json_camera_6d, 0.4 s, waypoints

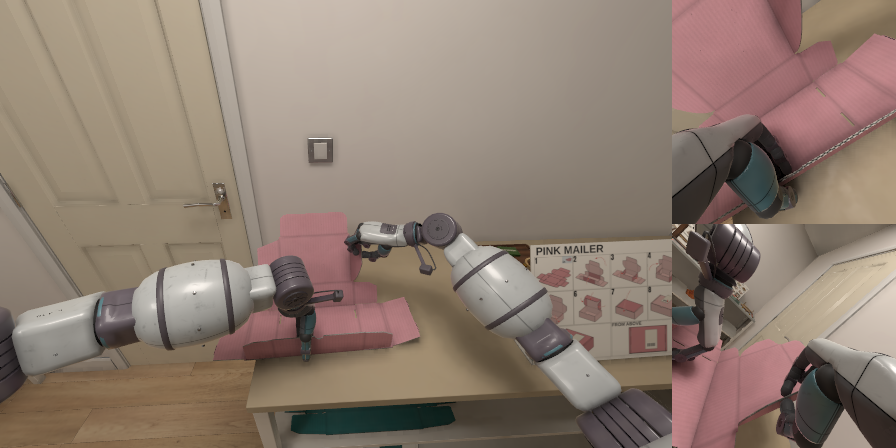R 63 87 793, -39 51 76, -85 -52 -9, 0, tips 21 42 133, 28 66 136, 9 56 78. L -78 318 700, 3 99 16, 10 16 -98, 21, tips 22 -28 153, 29 -67 151, 6 -71 151. Base. Camera 1456, 0 -86 -52
{"right": {"position": [0.063, 0.087, 0.793], "rotation": [-0.353, 0.680, -0.642, -0.848, -0.523, -0.087], "gripper": 0.000, "thumb": [0.021, 0.042, 0.133], "index": [0.028, 0.066, 0.136], "middle": [0.009, 0.056, 0.078]}, "left": {"position": [-0.078, 0.318, 0.700], "rotation": [0.995, -0.044, 0.091, 0.097, 0.157, -0.983], "gripper": 0.021, "thumb": [0.022, -0.028, 0.153], "index": [0.029, -0.067, 0.151], "middle": [0.006, -0.071, 0.151]}, "base": [0.000, 0.000, 0.000]}

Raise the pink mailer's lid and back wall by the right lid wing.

{"right": {"position": [0.062, 0.087, 0.796], "rotation": [-0.355, 0.679, -0.643, -0.848, -0.524, -0.085], "gripper": 0.011, "thumb": [0.023, 0.032, 0.134], "index": [0.026, 0.077, 0.136], "middle": [0.009, 0.054, 0.084]}, "left": {"position": [-0.078, 0.330, 0.704], "rotation": [0.995, -0.044, 0.094, 0.099, 0.131, -0.986], "gripper": 0.027, "thumb": [0.022, -0.030, 0.153], "index": [0.030, -0.077, 0.154], "middle": [0.006, -0.079, 0.155]}, "base": [0.000, 0.000, 0.000]}
